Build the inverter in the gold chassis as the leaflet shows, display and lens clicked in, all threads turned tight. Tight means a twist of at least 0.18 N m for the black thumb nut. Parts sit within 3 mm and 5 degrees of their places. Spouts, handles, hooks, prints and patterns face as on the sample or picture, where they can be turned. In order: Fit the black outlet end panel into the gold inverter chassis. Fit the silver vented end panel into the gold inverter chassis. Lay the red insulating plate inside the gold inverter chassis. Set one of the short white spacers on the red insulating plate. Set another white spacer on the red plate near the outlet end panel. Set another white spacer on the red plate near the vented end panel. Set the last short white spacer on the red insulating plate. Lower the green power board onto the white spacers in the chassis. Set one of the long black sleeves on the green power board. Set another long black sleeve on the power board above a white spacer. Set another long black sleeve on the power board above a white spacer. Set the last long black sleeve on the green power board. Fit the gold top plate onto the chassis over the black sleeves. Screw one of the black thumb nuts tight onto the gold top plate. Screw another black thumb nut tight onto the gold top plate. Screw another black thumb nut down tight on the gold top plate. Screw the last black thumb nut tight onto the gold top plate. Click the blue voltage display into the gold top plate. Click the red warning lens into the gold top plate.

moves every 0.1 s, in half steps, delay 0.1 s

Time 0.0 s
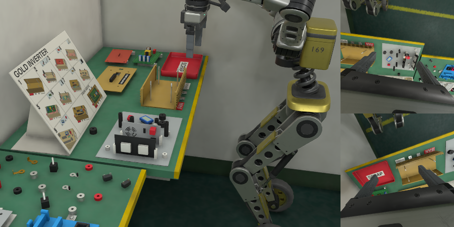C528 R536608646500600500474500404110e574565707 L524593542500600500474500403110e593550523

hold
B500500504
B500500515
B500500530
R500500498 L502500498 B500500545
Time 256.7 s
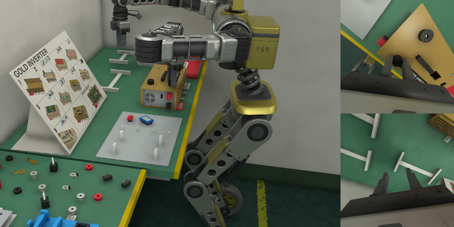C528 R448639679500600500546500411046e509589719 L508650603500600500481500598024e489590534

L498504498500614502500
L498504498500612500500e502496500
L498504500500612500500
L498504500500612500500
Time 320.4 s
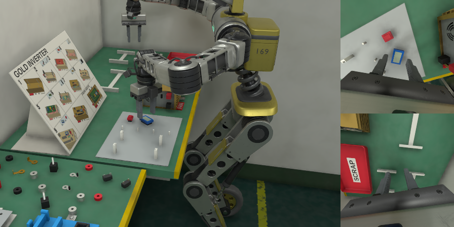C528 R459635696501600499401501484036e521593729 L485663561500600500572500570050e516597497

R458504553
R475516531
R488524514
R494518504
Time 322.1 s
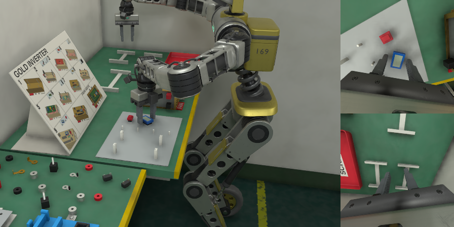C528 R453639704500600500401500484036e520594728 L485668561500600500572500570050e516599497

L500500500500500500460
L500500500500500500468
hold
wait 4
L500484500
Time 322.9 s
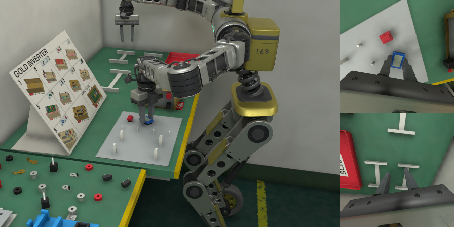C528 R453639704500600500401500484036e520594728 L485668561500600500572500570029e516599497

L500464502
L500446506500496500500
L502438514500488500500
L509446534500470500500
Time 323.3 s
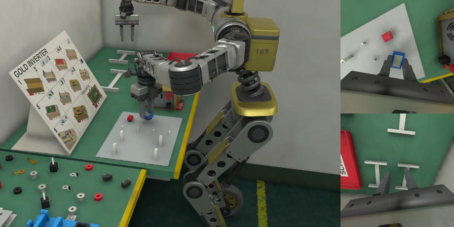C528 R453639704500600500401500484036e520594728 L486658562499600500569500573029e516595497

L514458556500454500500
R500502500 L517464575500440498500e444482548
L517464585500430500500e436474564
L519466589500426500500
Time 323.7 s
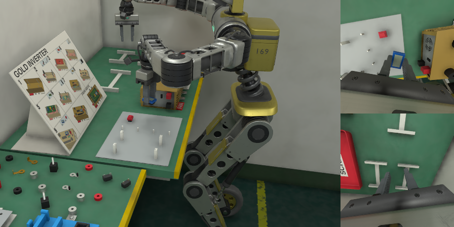C528 R453639704500600500401500484036e520594728 L489650575500600500539500592029e505591507

L521470587500426500500
L519474587502424500500
L519480589502424500500
L519488589502426500500e461478587
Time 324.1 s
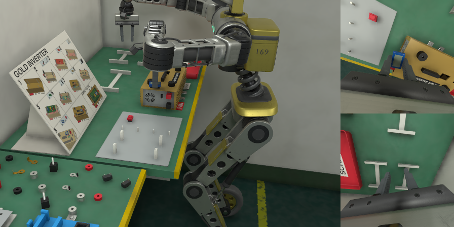C528 R453639704500600500401500484036e520595728 L493644594499600500484500599029e493587525

L519492589502426500500
L519494587500426500500
L519494587500426500500
L521494587502424500500
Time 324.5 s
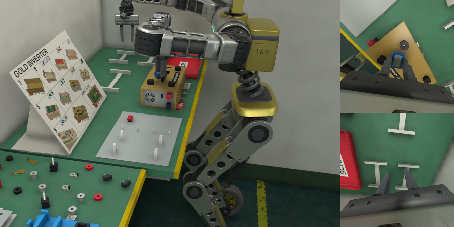C528 R453639704500600500401500484036e520595728 L497642614499600499435500576029e487583545

L519494587502426500500
L517496581502432500500
L516498571502438500500
L512508550502456500500e506492552
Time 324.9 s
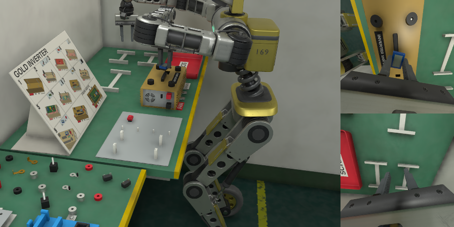C528 R453639704500600500401500484036e520595728 L501641632500600499405500532029e487582563

L507520528500476500500e503500530
L500530510500490500500
L500534502
L500524500
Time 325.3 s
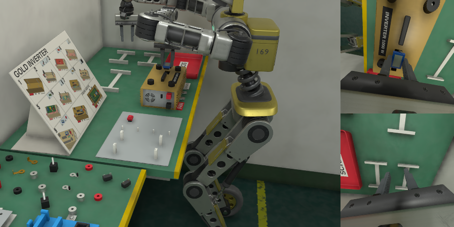C528 R453639704500600500401500484036e520595728 L502646637500600500401500516029e487584568

hold
hold
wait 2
L500504500
L500510500
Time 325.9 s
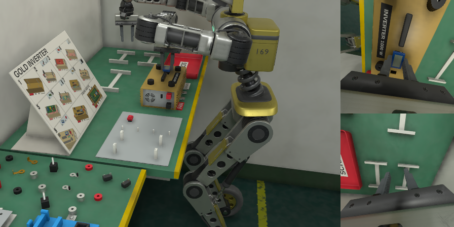C528 R453639704500600500401500484036e520595728 L502648637500600500401500516029e487585568

L500512500
L500512500
L500508500
hold
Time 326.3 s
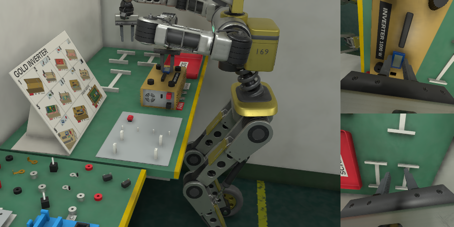C528 R453639704500600500401500484036e520595728 L502651637500600500401500516029e486586568

hold
L500504500
L500510500
L500514500
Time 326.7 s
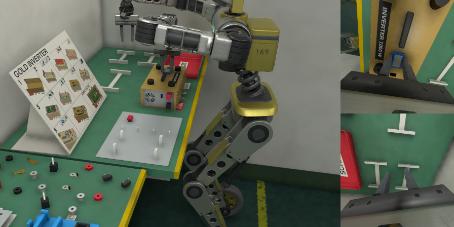C528 R453639704500600500401500484036e520595728 L502651637500600500401500516029e486586568

L500520498
L500524498
L500528498
L500530498
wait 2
L500522498
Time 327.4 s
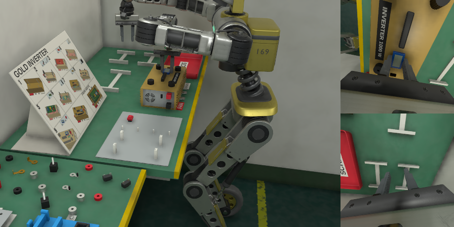C528 R453639704500600500401500484036e520595728 L502651637500600500401500516029e486587568

L500514498
L500506498
L500498500
hold
hold
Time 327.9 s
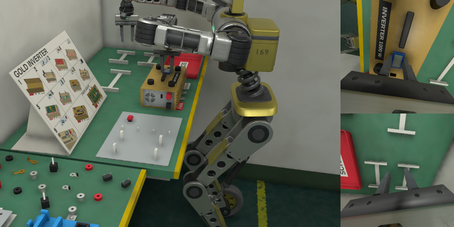C528 R453639704500600500401500484036e520595728 L502651637500600500401500516029e486587568

L500496500500500500510
L500496498500500500507
hold
L500500500
L500498502
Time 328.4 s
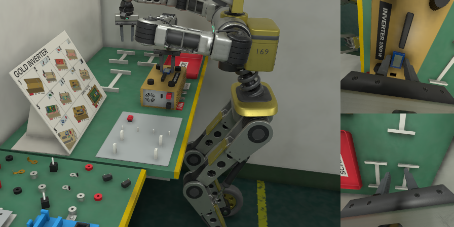C528 R453639704500600500401500484036e520595728 L502651637500600500401500516036e486586568

L500486500
L500468498500500500509
L498456496500502500500
L496452488500508500500
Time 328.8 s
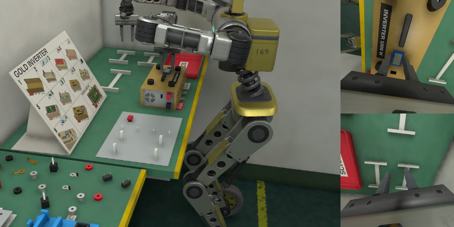C528 R453639704500600500401500484036e520595728 L502644637500600500401500517045e487583567

L487468468500520500500e499482462
L476490443500534500500e498490442
L463504417500548500500
L454508398500560500500
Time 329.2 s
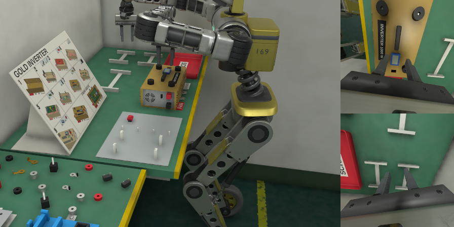C528 R453639704500600500401500484036e520595728 L497641625500600500408500540045e486582554

L450508388500566500500
L450508388500568500500
L452512388498568500500
L452516388498568500500e542514394
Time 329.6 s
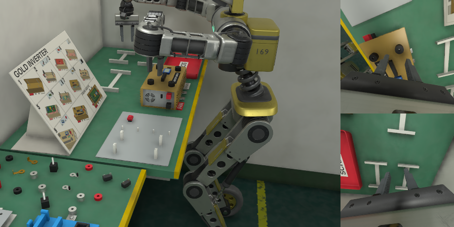C528 R453639704500600500401500484036e520595728 L488642604500600501434499575045e491587529

L450524390498568500500e547516406
L452534392500568502500e551522416
L454542394500564502500e552524428
L456544399498560500500
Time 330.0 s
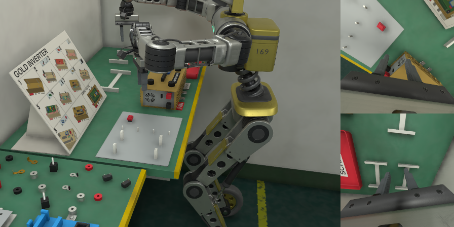C528 R453639704500600500401500484036e520594728 L476650577500600501484499599045e502591509

L465548421498550500500
L474552443500536500500
L485546469500520502500
L494538486500508502500
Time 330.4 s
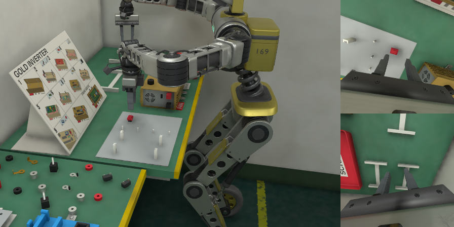C528 R453639704500600500401500484036e520595728 L470659564500600501510499599045e508596503

L500522498
L500510500
hold
hold
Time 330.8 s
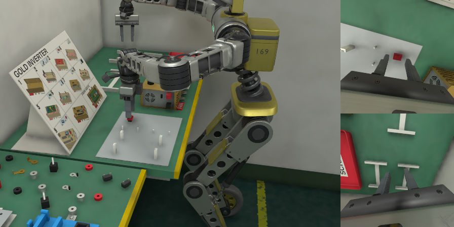C528 R453639704500600500401500484036e520595728 L470663563499600500512500599045e509597503

hold
L500508502
L498518502498500500500
L498524500
L500522500
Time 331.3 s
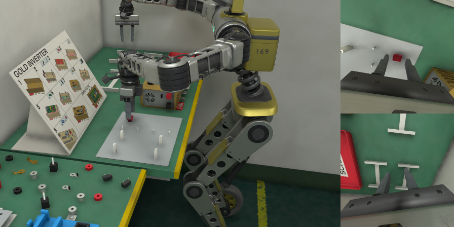C528 R453639704500600500401500484036e520595728 L470666564499600500512500599045e508598504

L500514498
hold
L500500500
L500500500500500500460
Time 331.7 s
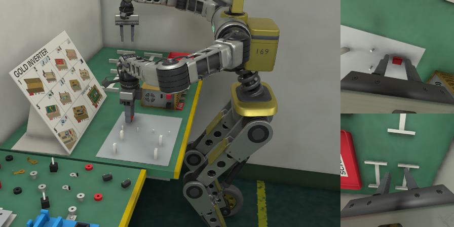C528 R453639704500600500401500484036e520595728 L470668563499600500512501599045e508599504

L500500500500500500460
L500500500500500500461
hold
hold
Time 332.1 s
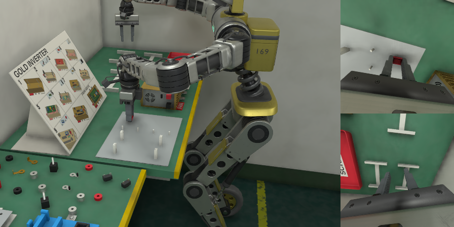C528 R453639704500600500401500484036e520595728 L470668563499600500512501599023e508599504

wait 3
L500484500
L500468502
L502450504500498500500
L504440512500494498500e496472500
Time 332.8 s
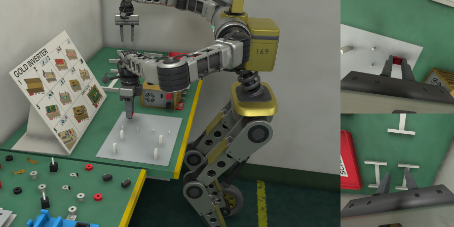C528 R453639704500600500401500484036e520595728 L470662564499600500512500599023e508597503

L513446532500484498500e485472517
L522458555500472500500
L531462579500460500500
L537460595500454500500
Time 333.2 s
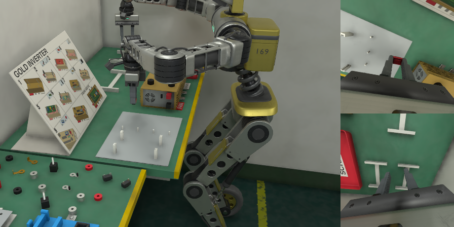C528 R453639704500600500401500484036e520595728 L474651575500600500492500600023e503592509

L542462603500450500500
L542466605500446500500e451474582
L542474607502446500500e455474590
L542480607502446500500e461480593
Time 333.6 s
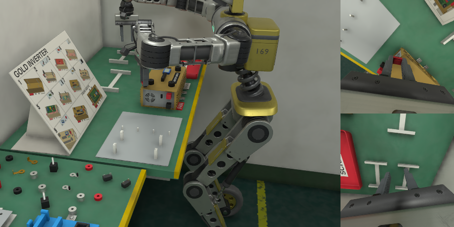C528 R453639704500600500401500484036e520594728 L483644598499600499455500589023e492587526

L544488609502444500500e467484599
L544492609502444500500
L544494609500444500500
L542494609500444500500
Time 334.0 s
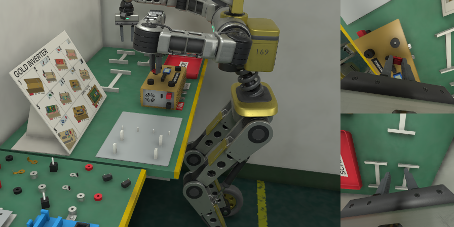C528 R453639704500600500401500484036e520595728 L493642621499600499423500563023e486584550

L542496609502444500500
L542496607502446500500
L537494593502452500500e517488597
L531498575502462502500
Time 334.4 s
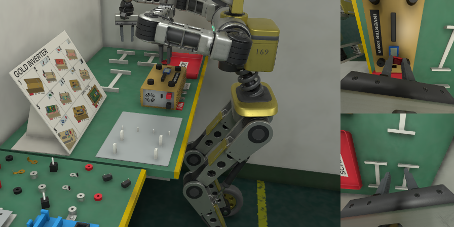C528 R453639704500600500401500484036e520595728 L502641644500600499404500528023e488582574

L520510547502476500500
L509524524502488500500
L502532508500494500500
L502532502
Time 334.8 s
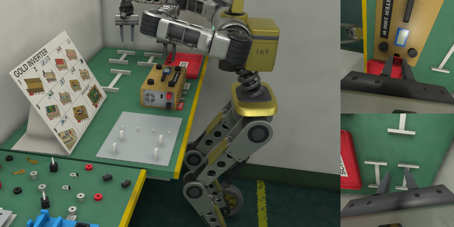C528 R453639704500600500401500484036e520595728 L505645651499600500401500516023e490584581

L500520500
L498508500
hold
L500502500
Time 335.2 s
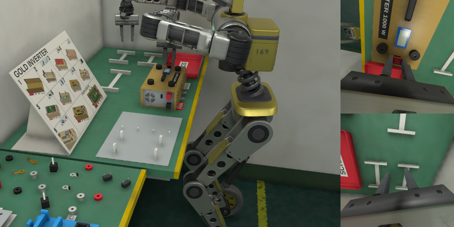C528 R453639704500600500401500484036e520595728 L505648651499600499401500516023e490586581

hold
hold
hold
L500504500
L500508500
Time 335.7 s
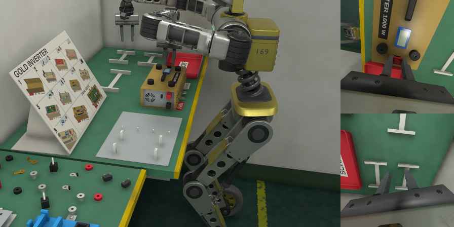C528 R453639704500600500401500484036e520595728 L505648651499600499401500516023e490586581

L500510500
L500512500
hold
hold
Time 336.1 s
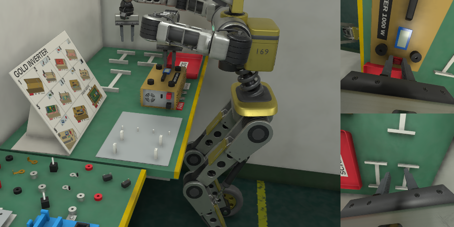C528 R453639704500600500401500484036e520595728 L505650651499600499401500516023e490587581

hold
L500504500
L500510500
L500514500
L500520498
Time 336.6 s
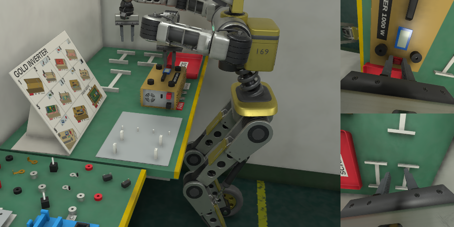C528 R453639704500600500401500484036e520595728 L505651651499600500401499516023e490587581

L500526498
L500530498
L500532498
hold
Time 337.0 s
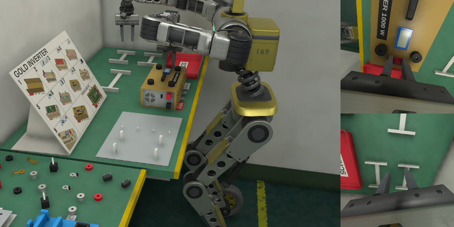C528 R453639704500600500401500484036e520595728 L505651651499600500401499516023e490588581

hold
L500522498
L500514498
L500506498
